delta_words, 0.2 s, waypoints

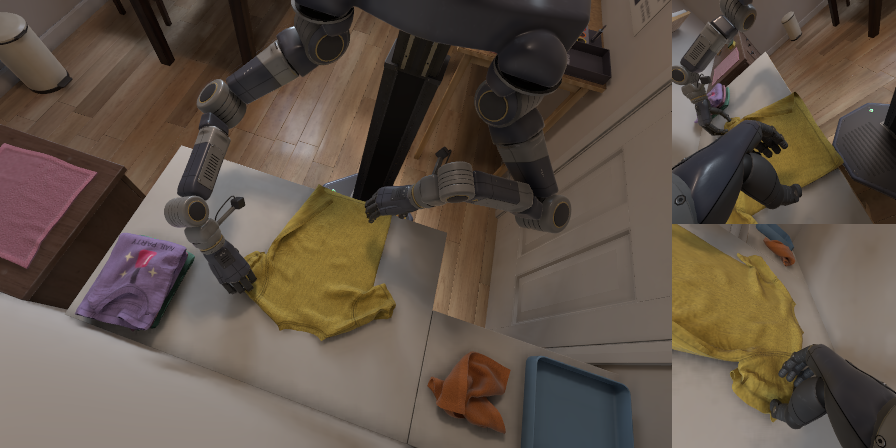R -187 819 219, 0 100 0, 67 0 -74, 35, tips 15 24 124, 21 73 125, 4 75 125, -12 72 122, -28 74 110. L 194 728 368, 10 99 -3, 96 -10 -27, 56, tips 15 -12 125, 21 -82 125, 4 -82 126, -13 -83 122, -28 -85 110. Base. Camera 1615, 7 91 41, 100 -7 0

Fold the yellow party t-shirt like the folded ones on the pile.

R down 2 near 1 tipaway 0 close 12t500508499i500494499m500496500r500497500l500496500 L near 1 open 1t500500500i500500500m500500500r500500500l500500500 B500500500
